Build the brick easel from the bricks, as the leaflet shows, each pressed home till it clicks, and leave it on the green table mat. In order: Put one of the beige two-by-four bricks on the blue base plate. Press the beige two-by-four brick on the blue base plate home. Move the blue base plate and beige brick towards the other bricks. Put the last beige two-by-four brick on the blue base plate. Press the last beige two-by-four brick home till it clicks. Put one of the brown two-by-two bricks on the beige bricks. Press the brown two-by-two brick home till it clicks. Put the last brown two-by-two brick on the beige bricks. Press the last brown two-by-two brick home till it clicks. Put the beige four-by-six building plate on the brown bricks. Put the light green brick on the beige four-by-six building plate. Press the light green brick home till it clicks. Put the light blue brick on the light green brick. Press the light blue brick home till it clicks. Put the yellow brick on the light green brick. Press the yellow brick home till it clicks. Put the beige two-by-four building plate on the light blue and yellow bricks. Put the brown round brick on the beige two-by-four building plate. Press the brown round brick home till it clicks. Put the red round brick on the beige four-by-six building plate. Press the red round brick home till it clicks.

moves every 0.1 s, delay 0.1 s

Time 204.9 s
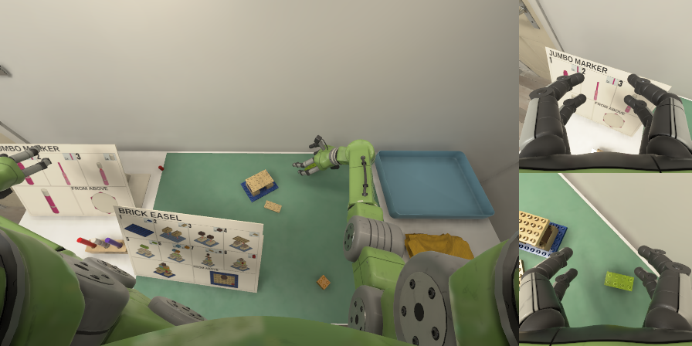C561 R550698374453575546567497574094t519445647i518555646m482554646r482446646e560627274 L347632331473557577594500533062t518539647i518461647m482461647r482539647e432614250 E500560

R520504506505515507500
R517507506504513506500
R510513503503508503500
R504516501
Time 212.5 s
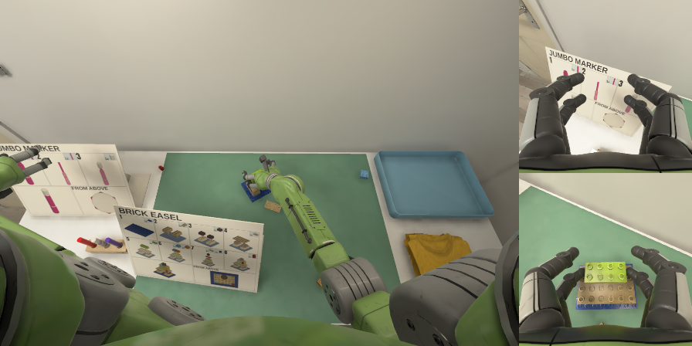C561 R499701361462567564586500551074t519455647i518545646m482540647r482460647e547630253 L347632331473557577594500533062t518539647i518461647m482461647r482539647e432614251 E500560

Rm500505500r500496500
Rr500497500
Rr500498500
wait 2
R500493499
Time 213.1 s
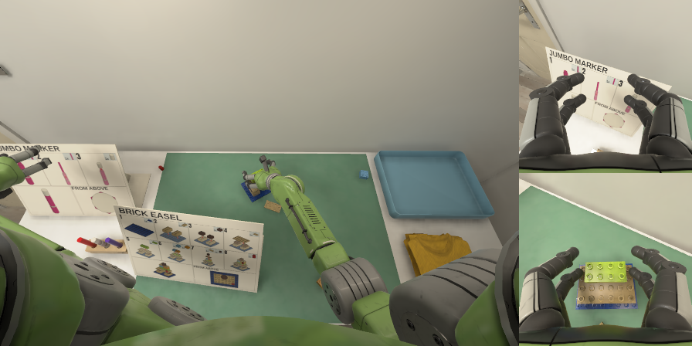C561 R499701360462567564586500551075t519455647i518545646m482545647r482455647e547630253 L347632331473557577594500533062t518539647i518461647m482461647r482539647e432614251 E500560

R500486499
R501481499
R503482500
R510488505501500500500
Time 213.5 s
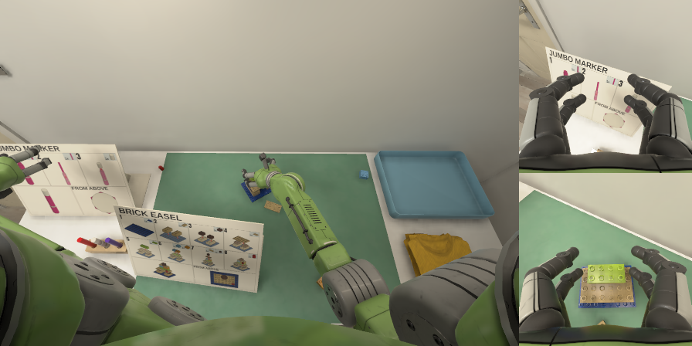C561 R499696360462567564586500551075t519455647i518545646m482545647r482455647e547628251 L347632331473557577594500533062t518539647i518461647m482461647r482539647e432614251 E500560

R519495510
R524501513
R523503513
R515506507
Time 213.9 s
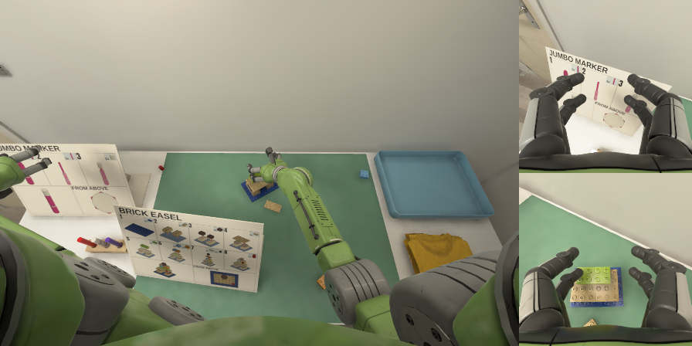C561 R505693364462566565586500551075t519455647i518545646m482545647r482455647e548628253 L347632331473557577594500533062t518539647i518461647m482461647r482539647e432614251 E500560

R506507501
R501509498
R501512497
R502516495
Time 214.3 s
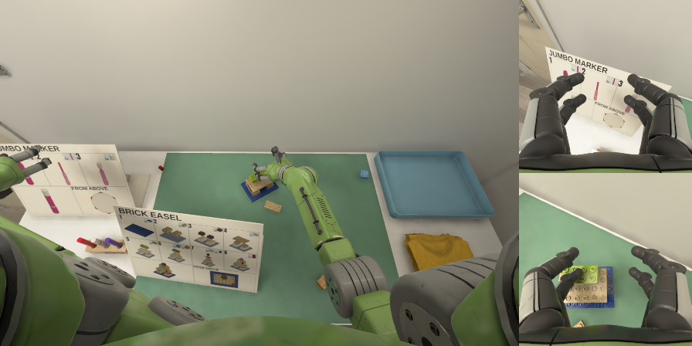C561 R509696366462566565586500551075t519455647i518545646m482545647r482455646e548629254 L347632331473557577594500533062t518539647i518461647m482461647r482539647e432614250 E500560

R503522494
R504526492r500499501
R504529491
R504528491
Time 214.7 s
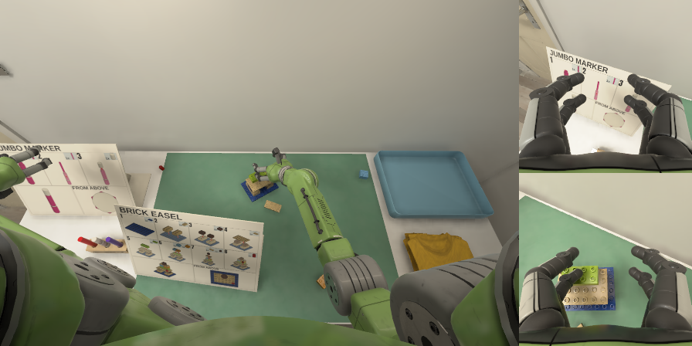C560 R509698368460564566586502550075t519455647i518545646m482545647r482455645e548631256 L347632332473557577594500533062t518539647i518461647m482461647r482539647e432615252 E500560

R503526491
R502517493r500500503
R500507495
R500498497r500499503
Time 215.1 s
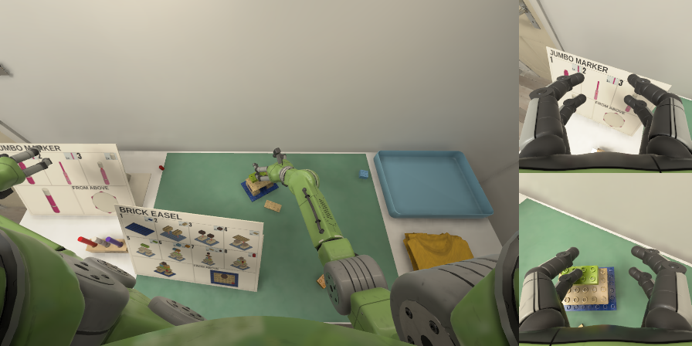C560 R509698368459564565587504550075t519455647i518545646m482545647r482455645e548631256 L347632332473557577594500533062t518539647i518461647m482461647r482539647e432615252 E500560

R500491497
R497485489
R494482478r500500499
R492485464
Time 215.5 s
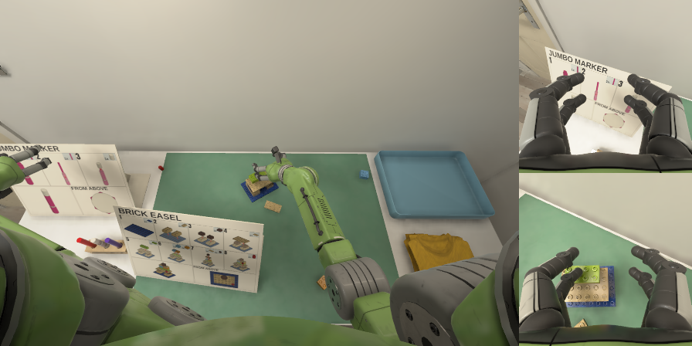C561 R509695365461566564586501551075t519455647i518545646m482545647r482454648e548629252 L347632331473557577594500533062t518539647i518461647m482461647r482539647e432614250 E500560

R491490459
R494495472
hold
R500500500
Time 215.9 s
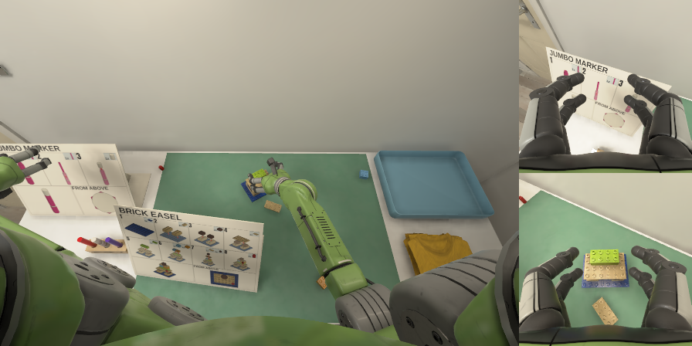C560 R505690351462566565586499551075t519455647i518545646m482545647r482454647e551626241 L347632331473557577594500533062t518539647i518461647m482461647r482539647e432614251 E500560

hold
hold
hold
R508494506t500505500i500495500m500495500r500504500
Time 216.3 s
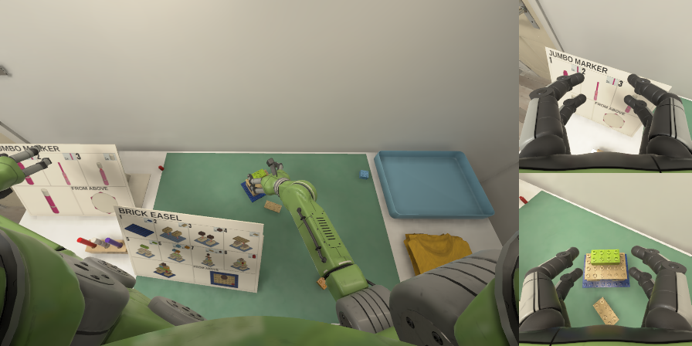C561 R505690351462566565586500551075t519455647i518545646m482545647r482454647e551626240 L347632331473557577594500533062t518539647i518461647m482461647r482539647e432614250 E500560

R517489516
R525483527500501500500t500505500i500495500m500495500r500505500
R531479534t500501500i500499500m500499500r500501500
R534476538500501500500t500507499i500489499m500489499r500511499
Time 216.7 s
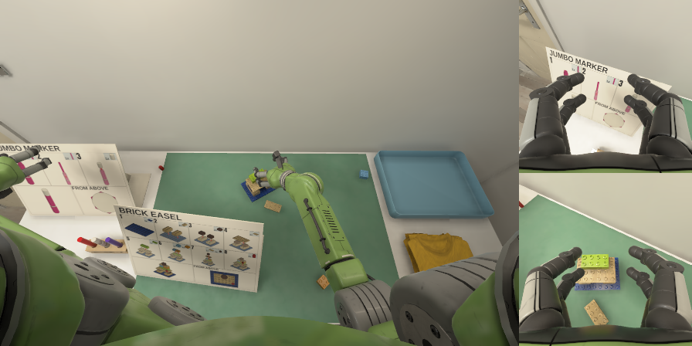C561 R511686358462566565586500551065t519459647i518541646m482541647r482458647e550626244 L347632331473557577594500533062t518539647i518461647m482461647r482539647e432614251 E500560

R535477537500502500500t500501500i500499500m500498500r500502500
R536477536t500506499i500492499m500492499r500508499
R538478533501503500500t500498500i500504500m500504500r500497500
R543482527502506500500
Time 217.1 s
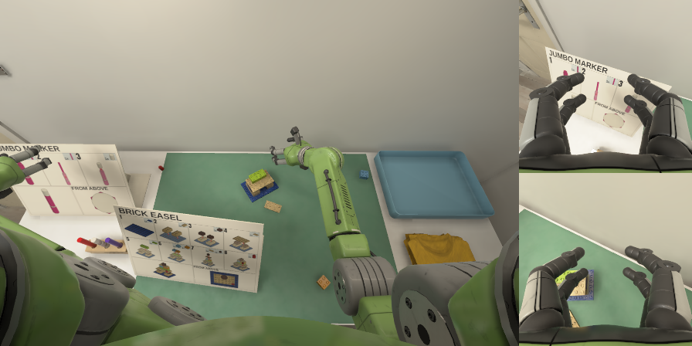C561 R525677373463566565587500549056t519463646i518535646m482535646r482464647e551624256 L347632331473557577594500533062t518539647i518461647m482461647r482539647e432614250 E500560

R549489519503508500500
R553497508503511500500
R554503499504513501500
R554509491505514500500
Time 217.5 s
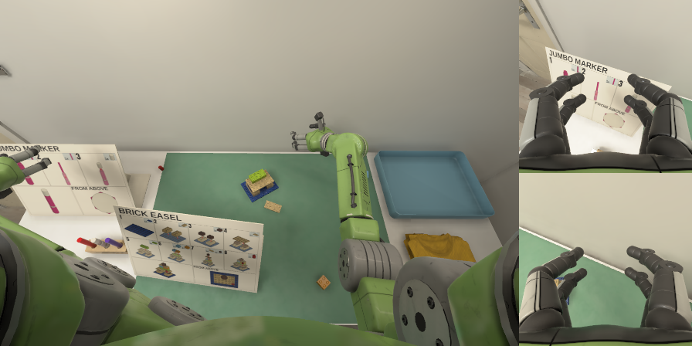C561 R546672382470563571592499539061t519462646i518539646m482539646r482461647e554623261 L347632331473557577594500533062t518539647i518461647m482461647r482539647e432614250 E500560

R553511487505515500500
R553512486505516500500
R553513487505515500500
R553513487505515500500
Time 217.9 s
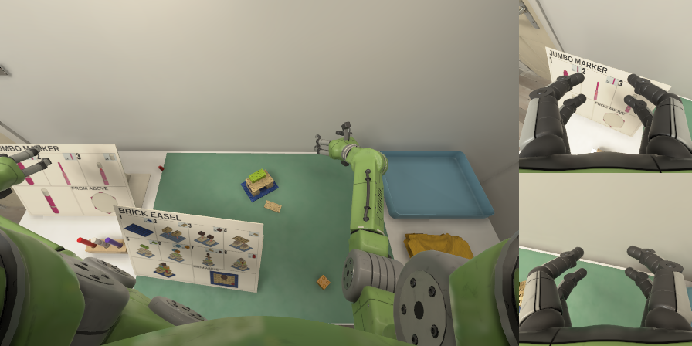C561 R569676378485558580598498519061t519461646i518539646m482539646r482461647e555626256 L347632331473557577594500533062t518539647i518461647m482461647r482539647e432614251 E500560

R553513487505516500500
R552512487505516501500
R552512487505515500500
R550514487505514500500
